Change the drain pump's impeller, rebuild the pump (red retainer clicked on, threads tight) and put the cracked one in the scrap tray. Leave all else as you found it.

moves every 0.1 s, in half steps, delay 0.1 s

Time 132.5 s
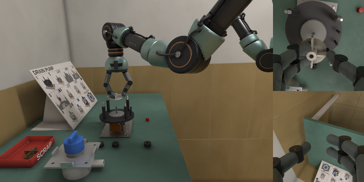C514 R586509508463584540504544410024t500479645i512520646m488520646e642520446 L479546430501600500600499501022t500520645i512481646m488481647e534507374

hold
L501498498
hold
L503500499
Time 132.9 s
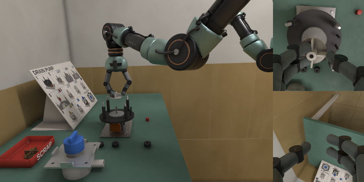C514 R586509508463584540504544410024t500479645i512520646m488520646e642520446 L478546433500600501600500496022t500520645i512481646m488481647e534506378

L502516497
L502532497
L500534496
L502530497499498502500
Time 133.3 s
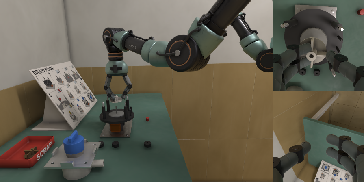C514 R586509508463584540504544410024t500479645i512520646m488520646e642520446 L478551432500600501600500496022t500520645i512481646m488481647e534506377

L502524497
L503516499
L501512498
L501512498
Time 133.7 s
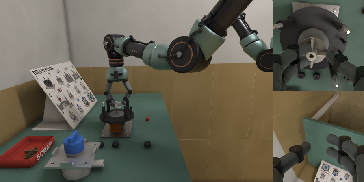C514 R586509508463584540504544410024t500479645i512520646m488520646e642520446 L478556432500600500600500497022t500520645i512481646m488481647e535507377

hold
hold
L503498499
hold
hold
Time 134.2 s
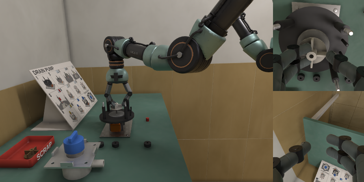C514 R586509508463584540504544410024t500479645i512520646m488520646e642520446 L478558432500600500600500497022t500520645i512481646m488481647e536507377

hold
L501508498
L501518498
L501522498
L503520499
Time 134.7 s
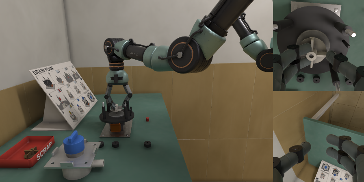C514 R586509508463584540504544410024t500479645i512520646m488520646e642520446 L478560432500600500600500497022t500520645i512481646m488481647e536508377

L503516499
L501508498
L501502498
hold
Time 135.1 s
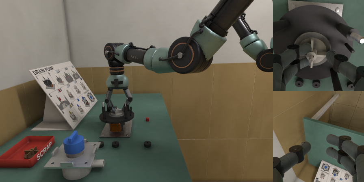C514 R586509508463584540504544410024t500479645i512520646m488520646e642520446 L478564432500600500600500497022t500520645i512482646m488482647e536508377

hold
Lt500493498i500505499m500505499
Lt500499500i500500501m500500501
Lt500502500i500498500m500498500
Lt500503500i500497500m500497500
Lt500504499i500496499m500496499
Lt500503500i500496500
Lt500501500m500497500
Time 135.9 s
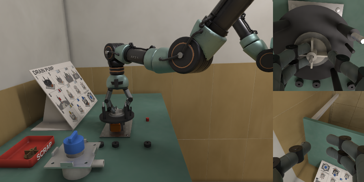C514 R586509508463584540504544410024t500479645i512520646m488520646e642520446 L478564432500600500600500497028t500524645i512478647m488479647e536508377

Lt500501500i500498500
L503494499m500498500
L503490499
L501476498
